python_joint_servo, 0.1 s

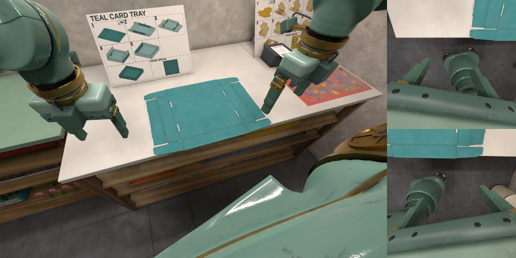R joints 37 125 -22 141 -88 85 -173, 286 -379 1022, 0 0 -100, 0 -100 0, 110. L joints 112 20 -91 105 136 -109 93, 436 33 999, 0 0 -100, -46 -89 0, 85. Torso joints 265. Base. Head -31 54. Camera 159 -38 1290, 50 -31 -81, -52 -85 0
right.servo_j([0.644, 2.182, -0.381, 2.461, -1.532, 1.483, -3.011])
right.gripper.move(0.110)
left.servo_j([1.958, 0.342, -1.593, 1.839, 2.371, -1.898, 1.622])
left.gripper.move(0.085)
torso.move(0.265)
base.move(0.000, 0.000, 0.000)
head.move(-0.550, 0.944)

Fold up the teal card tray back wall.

right.servo_j([0.642, 2.182, -0.379, 2.461, -1.532, 1.483, -3.010])
left.servo_j([1.895, 0.422, -1.571, 1.870, 2.330, -1.929, 1.454])
left.gripper.move(0.080)
